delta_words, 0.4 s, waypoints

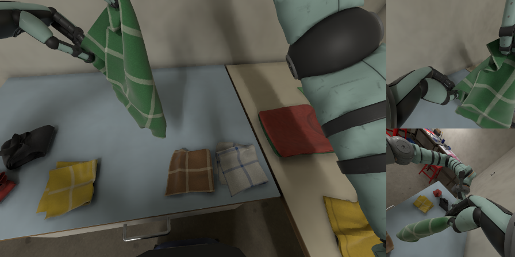R -87 65 241, 0 100 -5, -99 0 -16, 0, tips 11 45 100, 19 43 105, 8 50 107. L -182 156 266, 69 73 -4, -6 0 -100, 0, tips 14 -36 104, 18 -47 105, 4 -37 104. Base. Head -5 38. Camera 567, 2 82 58, 100 -3 0

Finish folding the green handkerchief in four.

R right 25 down 36 away 21 tipnear 9 cw 24 tipleft 1t506518489i497482490m496484492 L left 18 up 29 near 2 tipaway 1 cw 5 tipleft 13 open 1t503471484i498520490m500508495 B500500500
